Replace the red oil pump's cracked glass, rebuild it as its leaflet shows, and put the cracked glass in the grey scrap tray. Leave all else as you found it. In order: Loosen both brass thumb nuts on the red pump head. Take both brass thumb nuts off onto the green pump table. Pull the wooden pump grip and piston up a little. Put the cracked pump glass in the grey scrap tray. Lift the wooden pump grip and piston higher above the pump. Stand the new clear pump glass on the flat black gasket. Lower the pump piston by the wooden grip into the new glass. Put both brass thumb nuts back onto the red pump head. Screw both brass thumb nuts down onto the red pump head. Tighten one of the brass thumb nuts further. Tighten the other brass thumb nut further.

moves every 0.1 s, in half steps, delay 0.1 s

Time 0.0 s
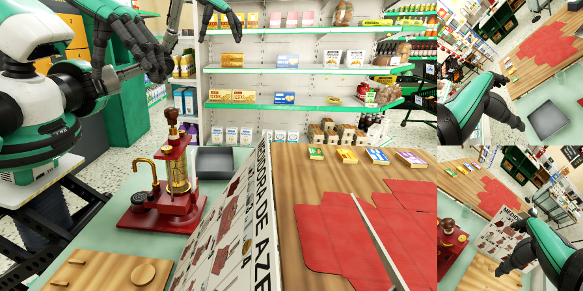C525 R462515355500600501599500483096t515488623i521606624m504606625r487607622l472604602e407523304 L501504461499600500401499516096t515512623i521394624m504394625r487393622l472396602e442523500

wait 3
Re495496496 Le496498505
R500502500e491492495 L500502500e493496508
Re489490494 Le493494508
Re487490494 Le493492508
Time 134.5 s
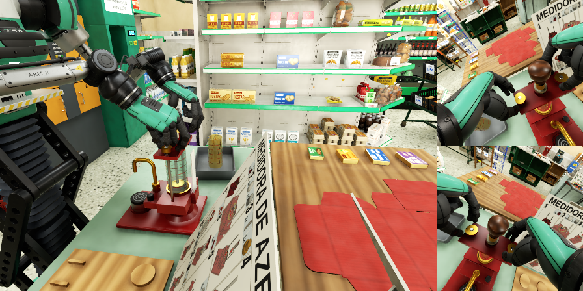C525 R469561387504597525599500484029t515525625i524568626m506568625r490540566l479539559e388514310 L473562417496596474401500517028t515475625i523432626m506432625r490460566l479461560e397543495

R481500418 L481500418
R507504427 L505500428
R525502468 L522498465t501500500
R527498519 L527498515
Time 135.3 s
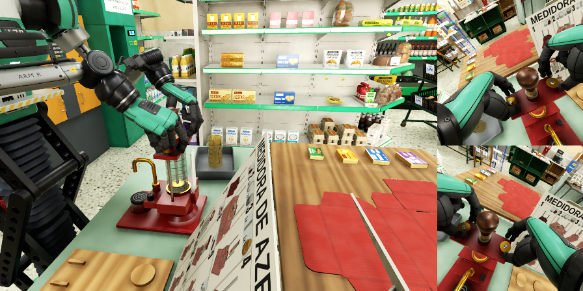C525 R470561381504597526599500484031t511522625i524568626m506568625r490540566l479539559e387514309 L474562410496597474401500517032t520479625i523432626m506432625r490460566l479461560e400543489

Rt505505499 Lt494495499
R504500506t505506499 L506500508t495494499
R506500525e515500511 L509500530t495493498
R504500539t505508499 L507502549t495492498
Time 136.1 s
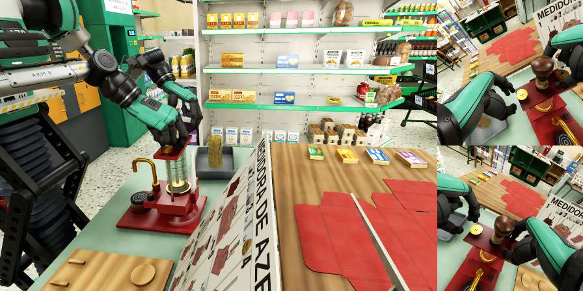C525 R467561386504597526599500484026t517528624i524568626m506569626r490540566l479539559e386514308 L472563416496596474401500516025t512472624i523432626m506432625r490460566l479461560e397543493

R507502429 L504498430
R526502473 L524498472
R531498540e538506531 L531498540t500501500
R520498580e550514546 L519500582
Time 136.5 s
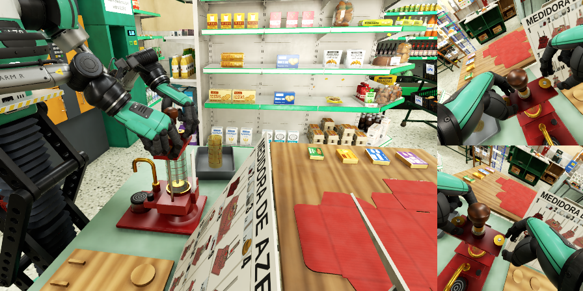C525 R469561376504596526599500483028t515526624i524568626m506568625r490540566l479539559e386513307 L473562406496597475401500517027t515474624i524432626m506431626r490460566l479461560e400543488

R492498569 L493500571
R472500527t505505500 L474502527
R467500460 L469500460
R481500418 L481498418
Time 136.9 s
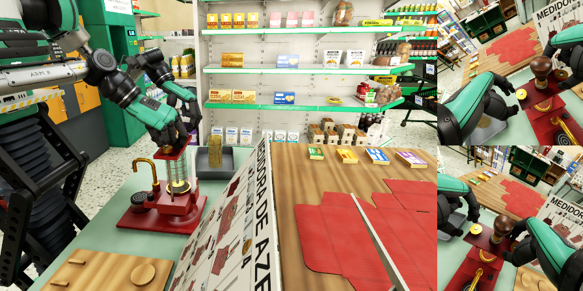C525 R467561387504597525599500484028t515525624i524568626m506569626r490540566l479539559e386514308 L471562417496596474401501516028t515475624i523432626m506432625r490460566l479461560e397544493

R507504427 L505498428
R525504470 L524498472
R529498541t500499500 L531498540
R519498582e548514545 L519500582
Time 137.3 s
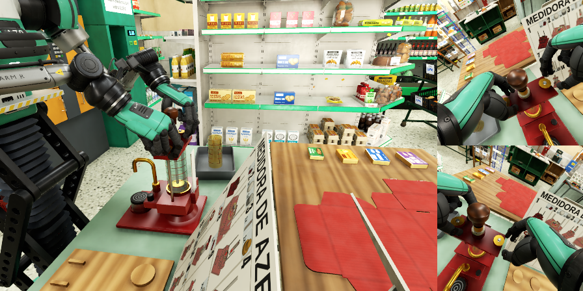C525 R469562375504596526599500483027t515526624i524568626m506568625r490540566l479539559e385513307 L473562406496597475401500517028t515475624i524432626m506431626r490460566l479461560e400543488

R491498571 L493500571
R472498527t505505500 L474500529t495494499
R468502458t501502500 L468502458t499498500
R481500418 L481500418
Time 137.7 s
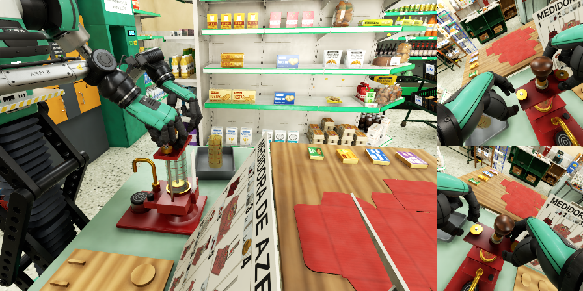C525 R467561387504597525599500484029t515525624i524568626m507570626r490540566l479539559e386513308 L471562417496596474401501516028t515475624i523432626m506432625r490460566l479461560e396544493

R507502427 L505498426
R525504468m499495499 L525498470
R529498539m500499500 L530498537e509488524
R517498582 L519500582e490486558
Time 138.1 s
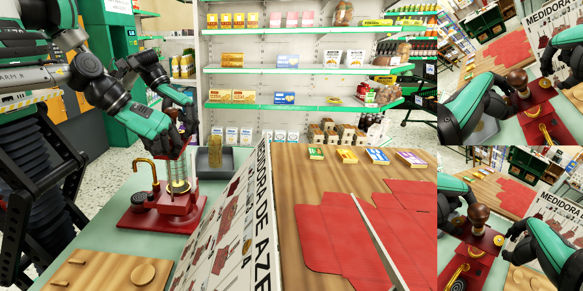C525 R469562376504596526599500483028t515525624i524568626m506568625r490540566l479539559e385513307 L473562406496597475401500517027t515474625i523432626m506432625r490460566l479461560e400543488

R491498571 L495500574
R474498529t505505500 L475498530
R469502458 L468500458
R481500416e454474449 L479500417
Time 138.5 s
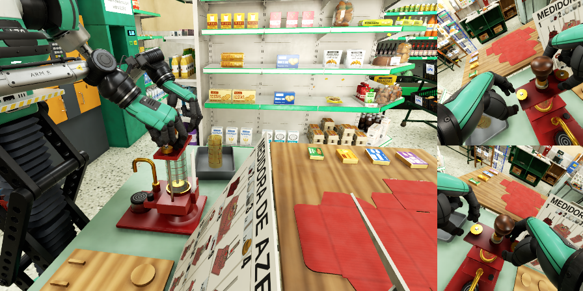C525 R467561387504597525599500484028t515525624i524568626m507569626r490540566l479539559e386514309 L471562417496596474401500516028t515475625i523432626m506432625r490460566l479461560e397543493

R506502424 L505500428
R525502468t499499500 L524498466
R527496521 L525498513
R518498548 L517500539
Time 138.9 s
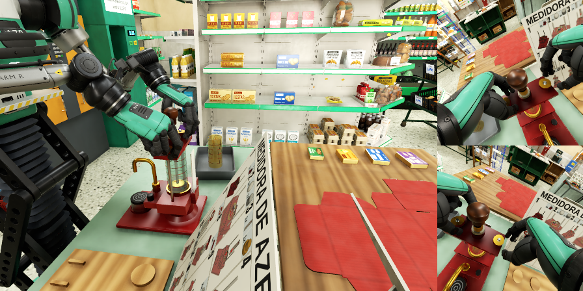C525 R469562375504596526599500484028t515526624i524568626m506568625r490540566l479539559e385512306 L473562405496597475401500517028t515474625i523432626m506432625r490460566l479461560e401543486

R506498538 L506500533
R503498516t503502500 Lt495499499
Rt505505500 Lt494496499
Rt506506500 L506500502t494495499
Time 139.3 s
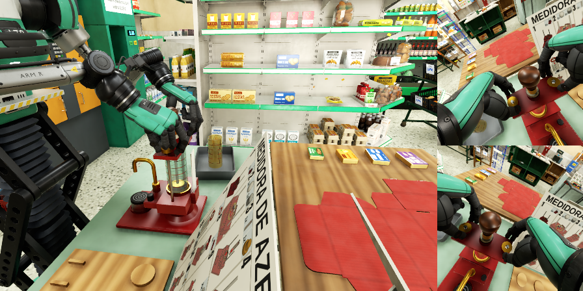C525 R470561381504597526599500483032t511521625i524568626m506568625r490540566l479539559e387513309 L474562410496597474401500517032t518479625i523432626m506432625r490460566l479461560e400543489

Rt506507499 L504496506t494498499i500497500m500497500
Rt506508499 L505482510t495502499i500492500m500492500
L505470516503504499500t495503498
R503498503t507509499 L507472536512524496500
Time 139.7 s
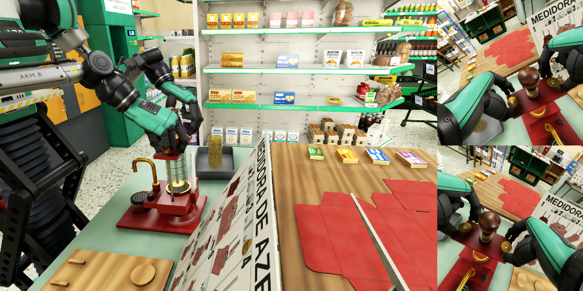C525 R470562381504597526599500484032t512521625i524568626m506568625r490540566l479539559e387513309 L474560411496597474401500517039t513481625i524427626m506427625r490460566l479461560e401542490

R503498503498496499500t507506499i500503500m500504500 L507484557522542490500t501502500
R503494505492484498500t508501499i500508500m500508500 L508494572527552488500t503501501
R501488509484472497500 L507498574527552490500
R499484510478458497500t505500499 L505500563521544492500
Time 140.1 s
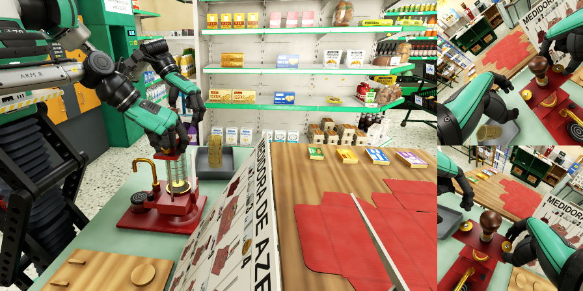C525 R470561381503597522600499491037t518521625i524573626m506573625r490540566l479539559e388512309 L476557423498600491411502545044t514483624i524424626m506424625r490460566l479461560e403535502

R497488510473450498500t501499499 L503500543515530494500
R494492506473450498500t496496500 L501500521508516496500
R494498504475458498500t495496501e518476504 L500498506
R495512503485474499500
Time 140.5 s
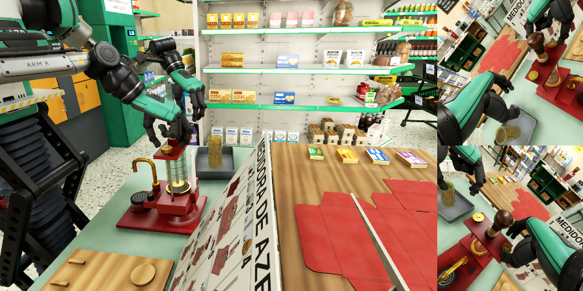C525 R469559383500600504597499525042t518519624i524576626m506576625r490540566l479539559e392507309 L476557431501600500421501561044t515483624i524424626m506424625r490460566l479461560e403532507

R497522501
R497518501t499500500
R500506500
hold
